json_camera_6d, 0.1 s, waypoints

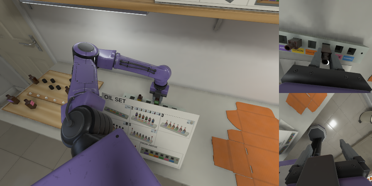R 376 300 133, 0 64 77, 60 61 -51, 94. L 108 43 728, 0 65 76, 95 25 -21, 29. Base. Head 53 50. Camera 1537, 0 -64 -77
{"right": {"position": [0.376, 0.300, 0.133], "rotation": [0.799, -0.460, 0.387, 0.601, 0.612, -0.514], "gripper": 0.094}, "left": {"position": [0.108, 0.043, 0.728], "rotation": [0.327, -0.722, 0.610, 0.945, 0.250, -0.210], "gripper": 0.029}, "base": [0.000, 0.000, 0.000], "head": [0.926, 0.872]}

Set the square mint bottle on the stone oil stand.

{"right": {"position": [0.377, 0.300, 0.133], "rotation": [0.799, -0.460, 0.387, 0.601, 0.612, -0.514], "gripper": 0.094}, "left": {"position": [0.110, 0.045, 0.733], "rotation": [0.327, -0.722, 0.610, 0.945, 0.250, -0.210], "gripper": 0.020}, "base": [0.000, 0.000, 0.000], "head": [0.912, 0.870]}
